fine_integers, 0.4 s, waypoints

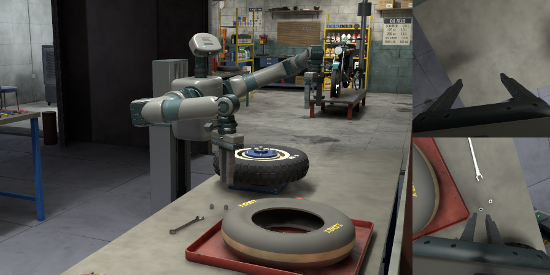R 466 -687 869, 0 1 -100, -84 54 1, 26. L 554 258 1015, 0 -1 -100, -24 -97 1, 114. Base. Camera 1076 -2225 1354, -40 89 -20, 91 41 0
46593,-68668,86875,-15120,27516,108,2619,55362,25764,101487,31108,-3866,-19,11378,0,0,0

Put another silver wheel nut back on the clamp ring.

46480,-68893,78842,-19166,24894,39,2619,55358,25789,101477,31108,-3864,-26,11378,-4,-5,1
